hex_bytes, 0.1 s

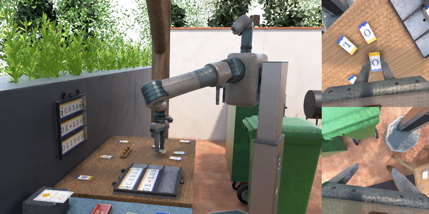R 483 331 2051, 0 100 0, -56 0 -83, 128. L -1 526 1475, 0 100 0, -62 0 -79, 37. Base. Camera 1367, 0 18 98, 100 -1 0

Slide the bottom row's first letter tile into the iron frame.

8008008008008008000008A18397E77FF7FCA13FFC800800800
